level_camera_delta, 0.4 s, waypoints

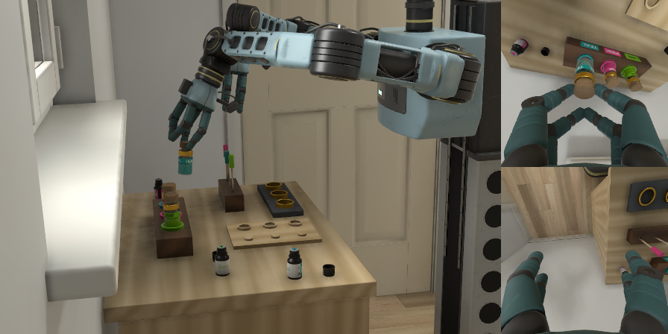R -59 320 1818, -17 99 -1, 7 0 -100, 112, tips 19 -66 131, 19 66 131, -19 66 131, -19 -66 131. L -162 337 1476, -45 87 -21, 41 0 -91, 22, tips 19 19 130, 19 -19 131, -19 -5 126, -19 5 126. Base. Camera 522, -1 26 96, 100 3 0

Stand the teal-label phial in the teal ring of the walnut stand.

R500500500500499500500 L464550482499501504485t500478491i500533483m500517489r500482489 B500500500
